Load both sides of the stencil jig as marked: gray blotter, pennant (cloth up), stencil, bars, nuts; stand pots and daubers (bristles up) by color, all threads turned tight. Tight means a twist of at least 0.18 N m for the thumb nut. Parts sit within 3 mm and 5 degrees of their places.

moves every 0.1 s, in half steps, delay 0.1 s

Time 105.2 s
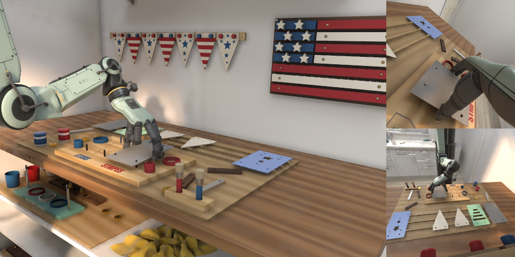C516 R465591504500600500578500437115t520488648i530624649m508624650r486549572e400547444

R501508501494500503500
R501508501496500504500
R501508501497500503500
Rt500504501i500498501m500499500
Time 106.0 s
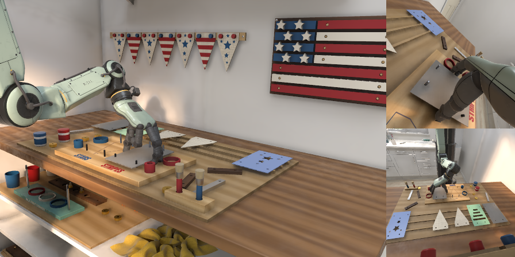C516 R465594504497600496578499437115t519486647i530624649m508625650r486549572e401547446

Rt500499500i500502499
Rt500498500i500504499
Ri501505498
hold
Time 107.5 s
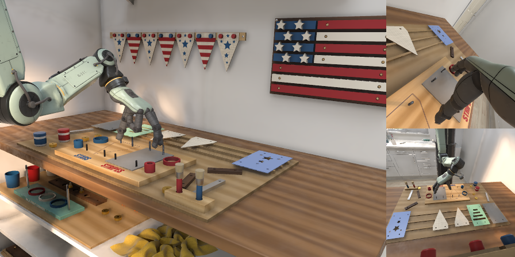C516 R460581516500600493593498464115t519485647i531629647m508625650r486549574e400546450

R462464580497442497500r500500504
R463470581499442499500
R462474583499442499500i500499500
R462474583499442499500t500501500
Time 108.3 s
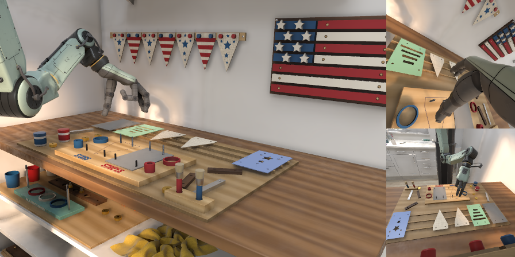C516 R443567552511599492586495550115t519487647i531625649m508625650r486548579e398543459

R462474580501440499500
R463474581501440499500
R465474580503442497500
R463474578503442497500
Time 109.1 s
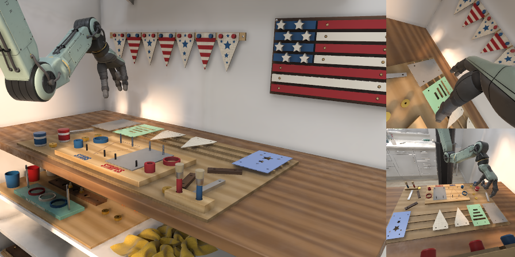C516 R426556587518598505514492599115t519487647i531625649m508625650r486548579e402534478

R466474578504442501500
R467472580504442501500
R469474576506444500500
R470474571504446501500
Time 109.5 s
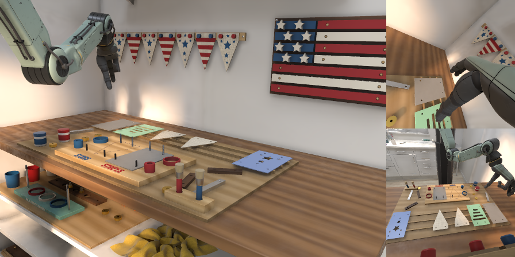C516 R418550605515598514470491595115t519487647i531625649m508625650r486548579e407523493

R473476566504452501500
R478478557504458501500
R480482547503464503500
R482482544503468503500
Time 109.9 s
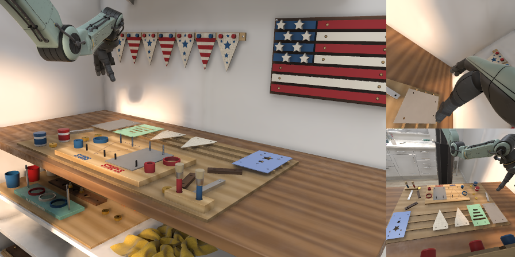C516 R412545619509597520439490578115t519487647i531625649m508625650r486548579e410507506

R487484537501472501500
R489486528501478501500
R491488524501482501500
R492490520501484501500
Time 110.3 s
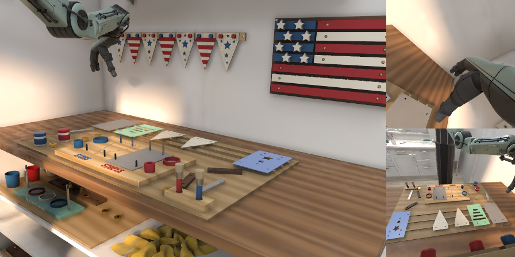C516 R408542627505597523424489564115t519487647i531625649m508625650r486548579e413492515

R496494513
hold
hold
hold
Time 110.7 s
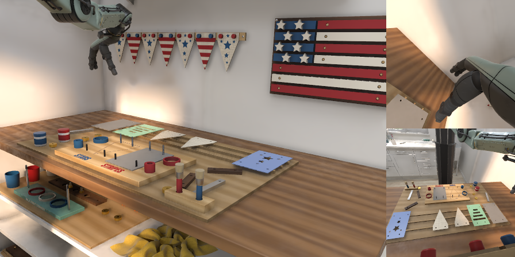C516 R407541629503597523421488560115t519487647i531625649m508625650r486548579e413486518

R500502500
R500510500e501508501
R500522500e501520501
R500534500e500532500
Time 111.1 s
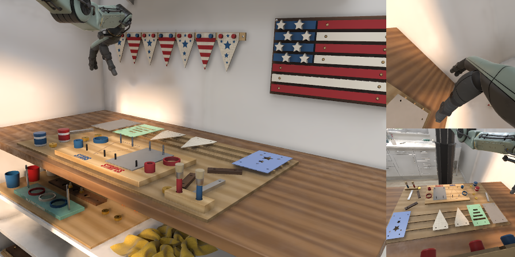C516 R407542629503597523421488560115t519487647i531625649m508625650r486548579e413488518

R500542500e501536501
R500546500e501536501
R500542500e501536501
R501534499e500538500
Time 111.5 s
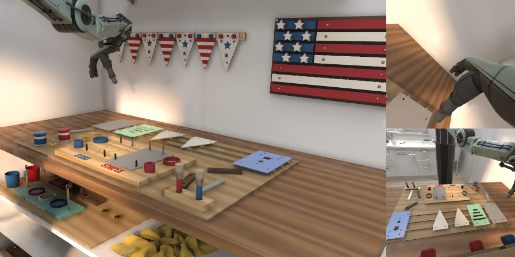C516 R407552629503597523421488560115t519487647i531625649m508625650r486548579e413496518

R501534499e500536500
R500532500e501534501
R499536499e501536501
R499534499e500536500
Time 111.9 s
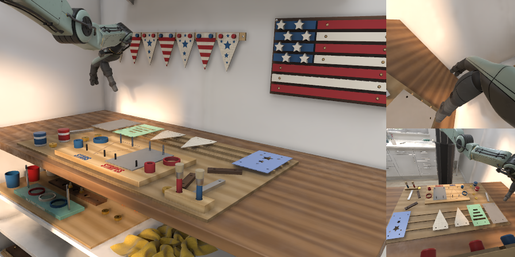C516 R407559629503597523421488560115t519487647i531625649m508625650r486548579e413504518

R500534500e501534501
R500532500e501536501
R501534499e501536501
R500534500e501534501
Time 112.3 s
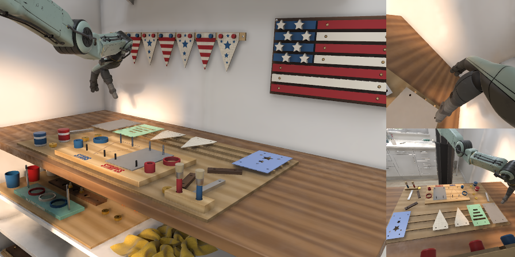C516 R407567629503597523421488560115t519487647i531625649m508625650r486548579e413512518

R500534500e501534501
R500534500e500536500
R500536500e501536501
R500536500e501538501
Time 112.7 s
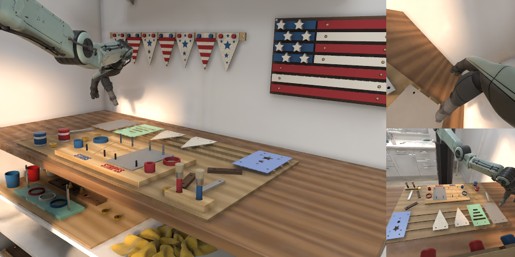C516 R407575629503597523421488560115t519487647i531625649m508625650r486548579e413520518

R500536500e500540500
R500538497e500540500
R500534497e500534500
R500528500e501528501
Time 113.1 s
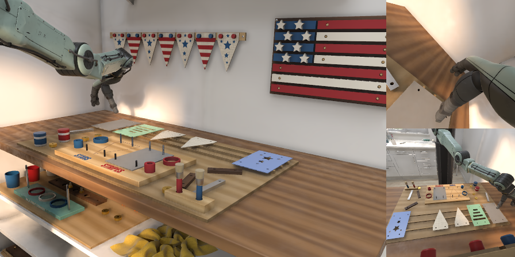C516 R407584629503597523421488560115t519487647i531625649m508625650r486548579e413528518

R500528500e501530501
R500524500e501532501
R500514500e501528501
Re500514503
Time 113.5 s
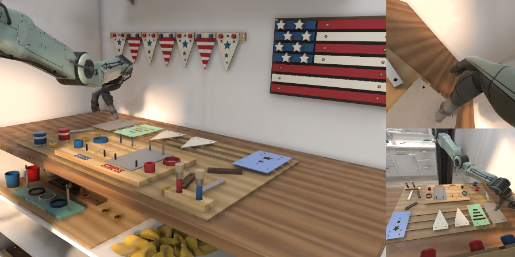C516 R407589629503597523421488560115t519487647i531625649m508625650r486548579e413534518

hold
hold
hold
hold
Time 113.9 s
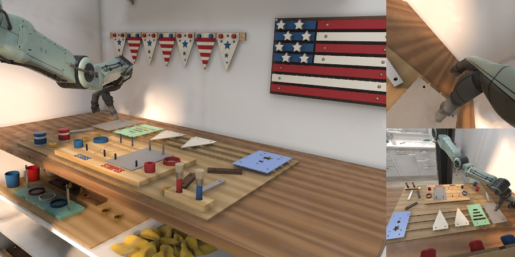C516 R407589629503597523421488560115t519487647i531625649m508625650r486548579e413535518

R501514499
R503526497501498501500
R503526497
R500518497
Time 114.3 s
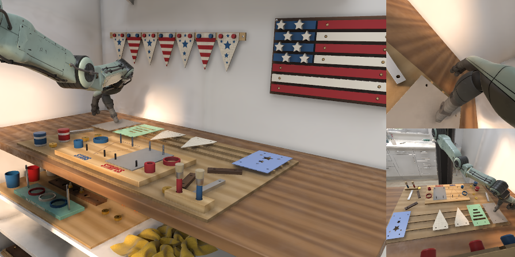C516 R408593629502597524421487559115t519487647i531625649m508625650r486548579e414535518

R494510494
R490506487
R487506485
R486506483t503500501
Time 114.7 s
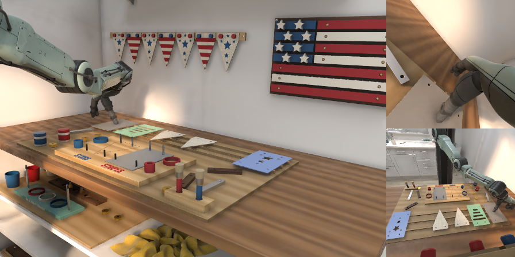C516 R406594627503597524421487559115t517487647i531625649m508625650r486548579e412540515

R486504483t504501501
R486504483t505501501
R490498490
R497492494499502501500t504501500
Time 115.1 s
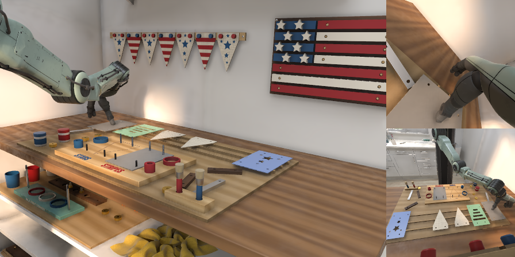C516 R404594624503597524420488559115t519487647i531625649m508625650r486548579e411546513

R514488488492502500500
R529488478486502497500t500501500
R542494471482502496500t500499500
R548506468477502495500t498499500
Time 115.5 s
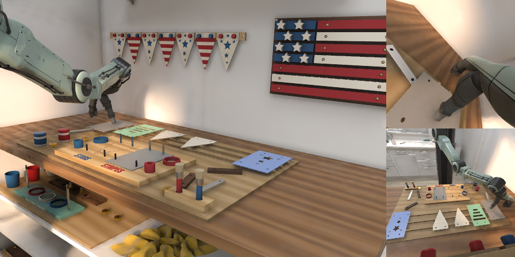C516 R409592620505599515421495561115t522488647i531625649m508625650r486548579e413544513

R543508472479502496500t499499500
R532506478484502496500t498500500
R517504486491502497500
hold
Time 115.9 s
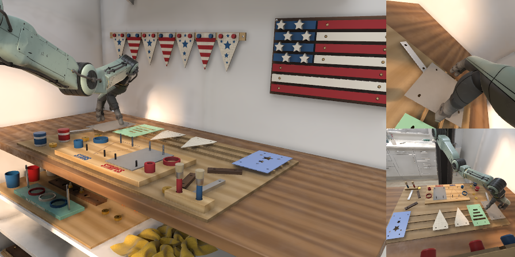C516 R417593615508600503422504563115t520487647i531625649m508625650r486548579e416539515

hold
R500500500
hold
R501504501
R501512501499498499500
R501516501
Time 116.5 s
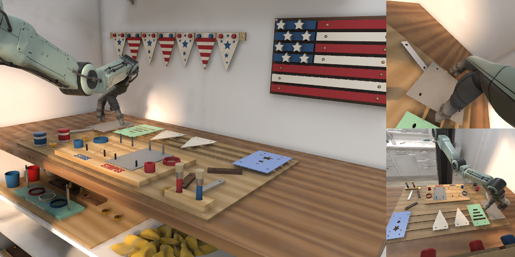C516 R417594615508600503422504563115t519487647i531625649m508625650r486548579e416538515

R500516500
R501510499
R504504496
R506502497
